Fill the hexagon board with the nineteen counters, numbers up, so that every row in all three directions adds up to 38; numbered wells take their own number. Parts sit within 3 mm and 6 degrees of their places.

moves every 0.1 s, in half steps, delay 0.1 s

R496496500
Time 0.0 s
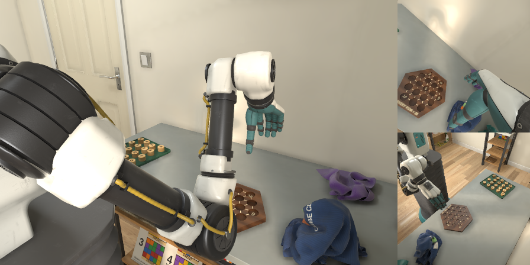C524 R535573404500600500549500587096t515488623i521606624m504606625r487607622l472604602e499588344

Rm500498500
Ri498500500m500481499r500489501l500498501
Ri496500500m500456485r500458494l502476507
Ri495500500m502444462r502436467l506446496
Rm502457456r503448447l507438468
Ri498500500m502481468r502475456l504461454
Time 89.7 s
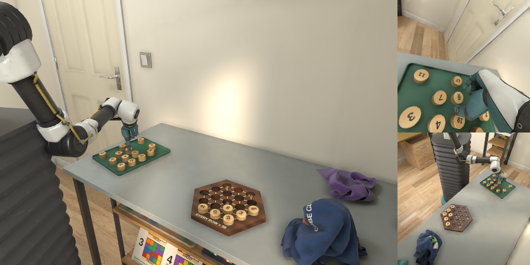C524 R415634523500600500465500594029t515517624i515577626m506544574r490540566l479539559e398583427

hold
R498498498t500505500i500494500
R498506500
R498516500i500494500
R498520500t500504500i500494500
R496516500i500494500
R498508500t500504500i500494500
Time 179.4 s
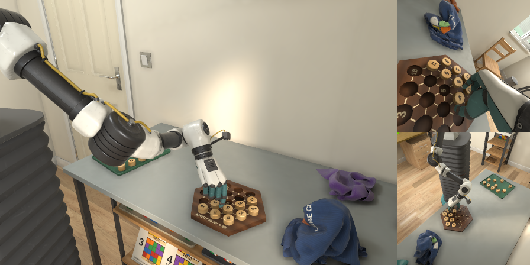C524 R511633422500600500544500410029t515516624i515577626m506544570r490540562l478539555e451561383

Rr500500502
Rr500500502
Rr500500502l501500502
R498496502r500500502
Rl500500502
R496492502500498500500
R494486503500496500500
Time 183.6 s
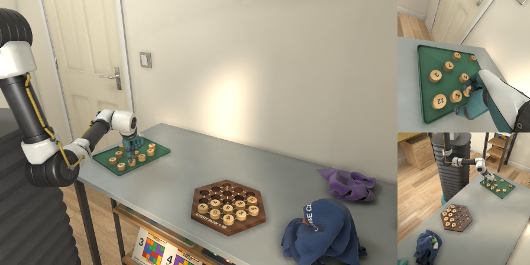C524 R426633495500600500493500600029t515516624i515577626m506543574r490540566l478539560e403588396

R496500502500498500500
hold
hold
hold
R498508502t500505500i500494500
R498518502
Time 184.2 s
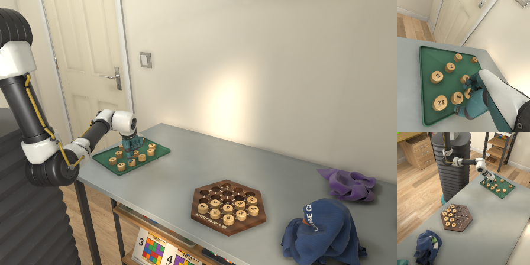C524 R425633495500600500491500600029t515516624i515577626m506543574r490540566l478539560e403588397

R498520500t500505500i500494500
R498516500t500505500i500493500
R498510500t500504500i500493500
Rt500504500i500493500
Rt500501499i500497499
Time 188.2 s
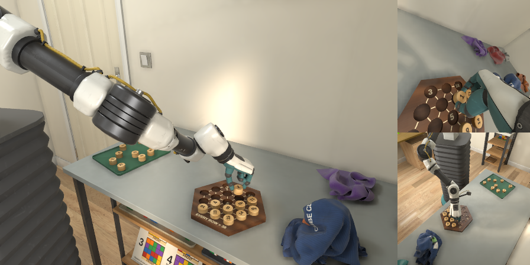C524 R531629433499600500598501520016t516524625i515566626m506545563r490543556l478542551e461542372

R502508496
R500512500
R498512500
R498508502
R498506500
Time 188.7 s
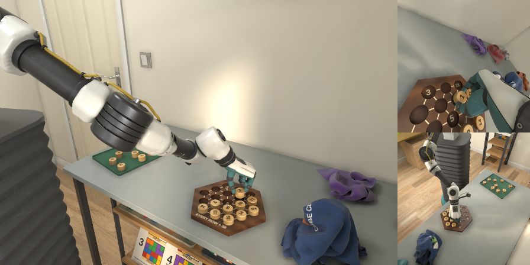C524 R532633432500600500598500519016t515524625i515566626m506545563r490543556l478542551e458548373

hold
hold
hold
R496498502
R496500502
R496504502
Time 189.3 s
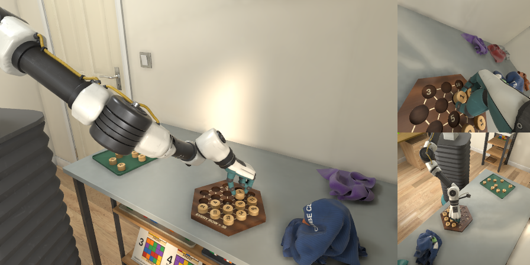C524 R532634432500600500598500519016t515524625i515566626m506545563r490543556l478542551e458549374

R496506500
R498508500
R498506502
R498504502
hold
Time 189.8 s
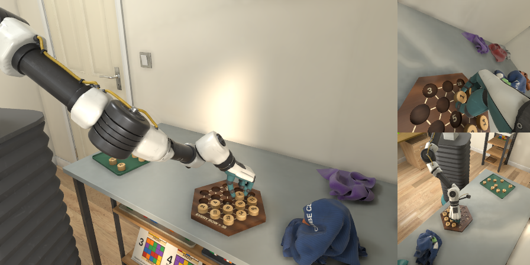C524 R532636432500600500598500519016t515524625i515566626m506545563r490543556l478542551e456552375

R498498500
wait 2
Rt500507498i501493498
R498496502500498500500t500501500i500499500
R498494502t500498500i500502500
R498490500t500496500i500504500
R498484500t500491500i500512500m500500502r500499502l500499501
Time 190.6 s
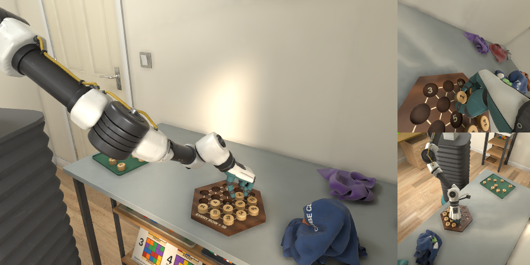C524 R532636432500600500598500520018t515523625i515567626m506545563r490543556l478542551e456552375

R498478500t500491500m500500506r500497503l501497503
R498472500t500497500i500506500r500499505l500498504
R496468502m500500506r500499503l501498506
R491470505m500500505r500500502
R487474513500498500500m500499505r500501504l501500504
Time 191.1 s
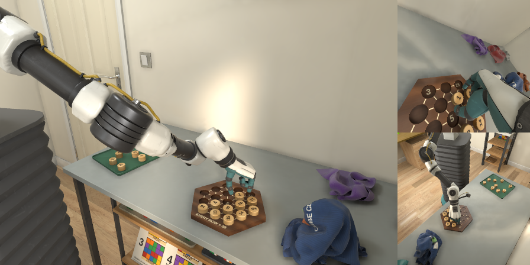C524 R532632432500600500598500520030t515516625i515577626m506544569r490541560l478539555e459546373

R473480528500494500500r500500504
R458486542500490500500l500500502
R440492563500486500500
R426496580500484500500r500499501
R415496593500482500500r500499501
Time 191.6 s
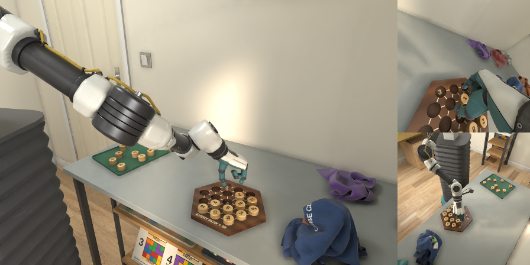C524 R525628440500600500597500526029t515516625i515577626m506543574r490541565l478539559e460544372

R409496598500480500500
R407496600500478500500r500500501
R406498602500478500500
R406498602500480500500
R406498602500480500500
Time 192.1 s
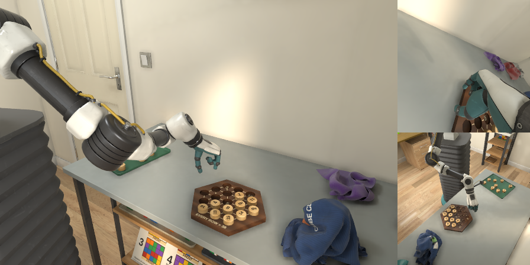C524 R503628463500600500591500541029t515516625i515577626m506543574r490540566l478539560e448563380

R406498602500480500500
R407498600500478500500
R404498602500478500500
R406496602500478500500
R407496600500480500500
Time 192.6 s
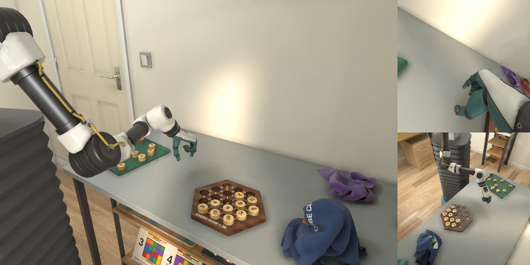C524 R479628490500600500581500558029t515516625i515577626m506543574r490540566l478539560e425581403

R409498598500480500500
R407498600500480500500
R408498600500480500500
R407498600502478500500
R407498600502478500500
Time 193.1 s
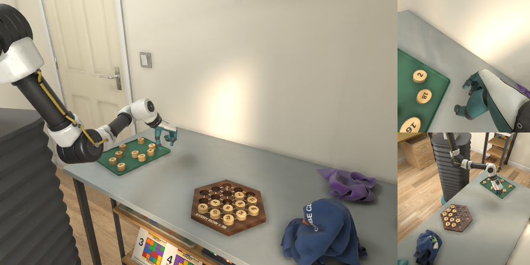C524 R457628514500600499570501571029t515516625i515577626m506543574r490540566l478539560e407583425

R405500600502478500500
R407504598500480500500
R413510590500482500500
R422512581500484500500
R436512566502486500500
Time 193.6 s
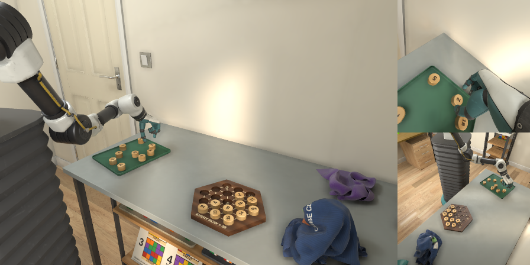C524 R435630538500600499557501582029t515516625i515577626m506543574r490540566l478539560e395575444

R449510552502488500500
R462508537502490500500
R472504526
R480502516500496500500
R487500511
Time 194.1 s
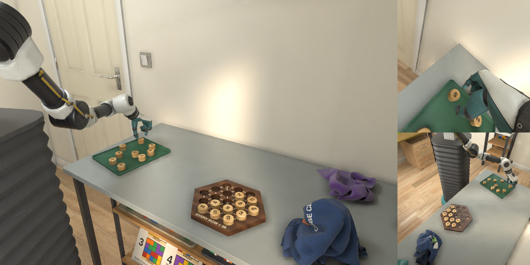C524 R425633549500600500550500586029t515516625i515577626m506543574r490540566l478539560e392569452

hold
R496498502
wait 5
R498496498
hold
hold
R498506498t500505500i500493500
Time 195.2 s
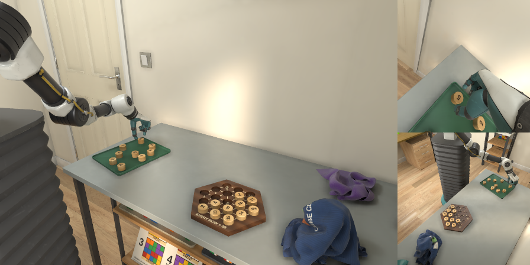C524 R424634550500600499550501587029t515516625i515577626m506543574r490540566l478539560e392568453

R498516498
R498520498t500505500i500493500
R498516500t500505500i500493500
R498508498t500504500i500493500
R498502500t500505500i501493500
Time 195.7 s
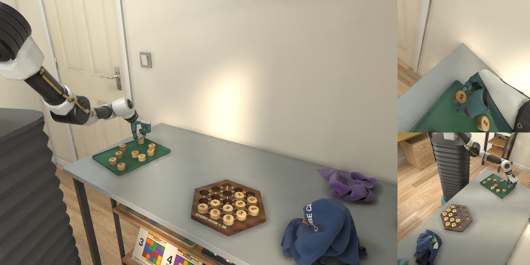C524 R424638550500600499550501587018t515523625i515568626m506543574r490540566l478539560e393567454

Rt500502499i500496499
R498498498502502500500t500507498i501492497m500500499r500500499l501500499
Rt501512497i502487496m500500497r500500497l501500497
R498498498500502500500t501515497i502486496
Ri502487497m500500497r500500497
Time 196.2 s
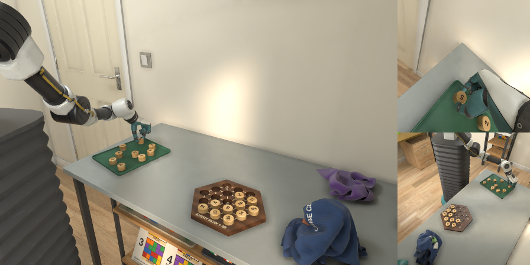C524 R424638550500600500551500586016t515523624i515565625m507544572r490540564l479539557e393567454

Rm500500497r500500497l501500497
Rt501513497m500500497
R498490498i502487496m500500497r500500497
R498480498m500500497r500500497l500500498
R500468496
